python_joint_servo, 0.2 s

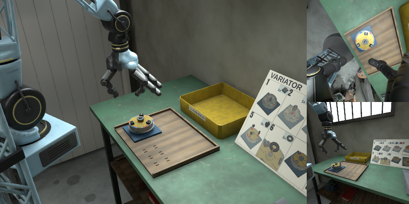R joints 3 1 -14 139 0 41 37, 427 -112 204, 0 0 -100, 58 -81 0, 60, tips 0 -43 167, 30 125 157, 0 40 169, -30 124 158. Torso joints 465. Camera -338 -911 759, 66 58 -48, 62 -78 -9
arm.servo_j([0.046, 0.019, -0.252, 2.418, 0.007, 0.708, 0.646])
arm.gripper.move(0.060)
arm.move_thumb(0.000, -0.043, 0.167)
arm.move_index(0.030, 0.125, 0.157)
arm.move_middle(0.000, 0.040, 0.169)
arm.move_ring(-0.030, 0.124, 0.158)
torso.move(0.465)

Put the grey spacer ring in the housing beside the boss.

finish()
